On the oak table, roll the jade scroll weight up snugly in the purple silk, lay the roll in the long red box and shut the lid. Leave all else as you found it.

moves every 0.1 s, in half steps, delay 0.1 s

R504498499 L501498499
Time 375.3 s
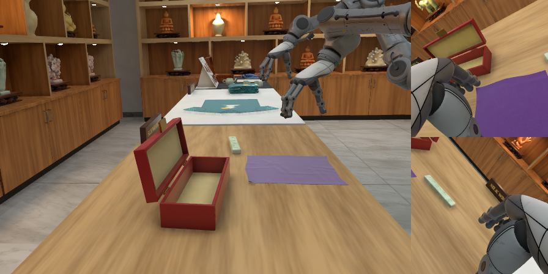C514 R576532620500600500405500470104t509490633i525612635m507613635r489613631e682460648 L571546502500600500595500531104t509510633i525388635m506387635r489387631e639490433

B499503495
L504498499 B497510483
B495521467
B493530452
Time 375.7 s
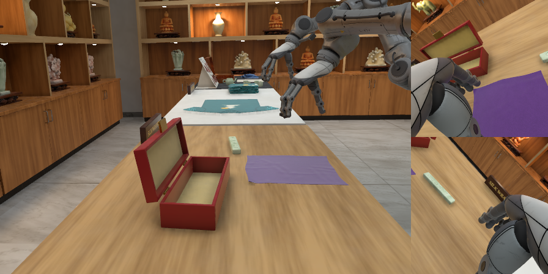C514 R581533623501600499404501473104t509490633i525612635m507613635r489613631e685460648 L572547506501600500596500527104t509510633i525388635m506387635r489387631e638490434

R506492494 B492537440
R503496497 B491542433
B491544430
B491542433
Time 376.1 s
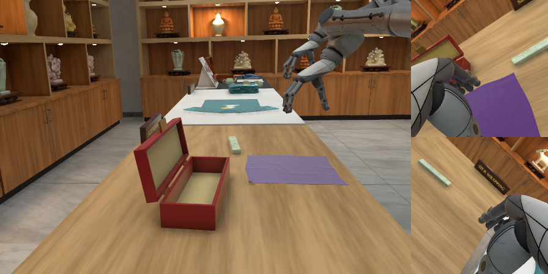C514 R608532633500600499400500491104t509490633i525612635m507613635r489613631e713460639 L578546518500600500600500510104t509510633i525388635m506387635r489387631e630490436

B492538439
B493531449
B495522464
B497512481
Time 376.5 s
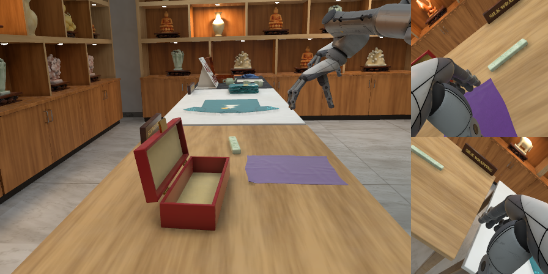C514 R634532637500600500400500507104t509490633i525612635m507613635r489613631e740460626 L586546530500600500600500493104t509510633i525388635m506387635r489387631e623490441

hold
hold
L501498499
hold
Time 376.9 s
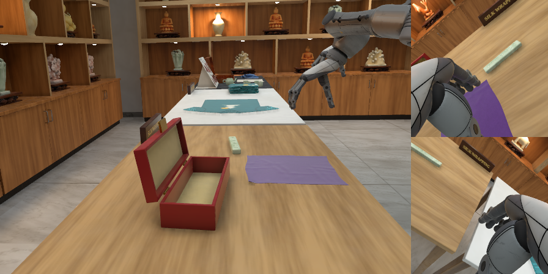C514 R637533638500600499400500509104t509490633i525612635m507613635r489613631e745460623 L586547532500600500600500491104t509510633i525388635m506387635r489387631e621490442

hold
hold
hold
L499500496
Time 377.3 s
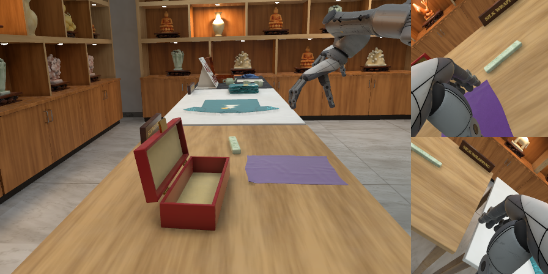C514 R637532638500600500400500509104t509490633i525612635m507613635r489613631e745460623 L586546531500600500600500491104t509510633i525388635m506387635r489387631e621490442

Rt501503501i500496501m500496500r500496500 L492502480t501496501i500504501m500504500r500504500
Rt501507501i500493501m500493500r500493500 L483504459t501493501i500507501m500507500r500507500
Rt502510501i500490500m500490500r500490500 L471508437t502490500i500510500m500510500r500510500
Rt502511500i500490499m500489500r500490500 L460512423t502490500i500510500m500511500r500511500
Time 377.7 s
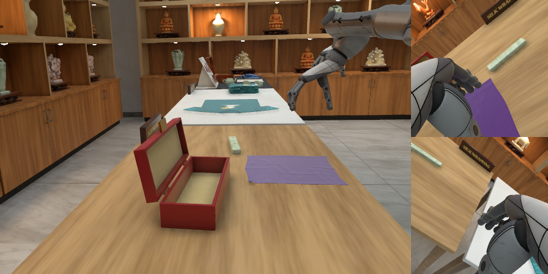C514 R637532638500600499400500509096t509495634i525606636m506608635r489608631e745460623 L583547526500600500600500491095t510504634i525394636m506393635r489392631e621491438

Rt501509499i500491499m500489500r500489500 L454516414500502500500t502490500i500510500m500511500r500511500
Rt501509500i500491500m500489500r500489500 L453516410t502490500i500510500m500511500r500511500
Rt501509500i500490500m500489500r500489500 L453516407t502490500i500510500m500511500r500510500
Rt502510500i500489500m500489500r500489500 L453516407t502490500i500510500m500511500r500511500
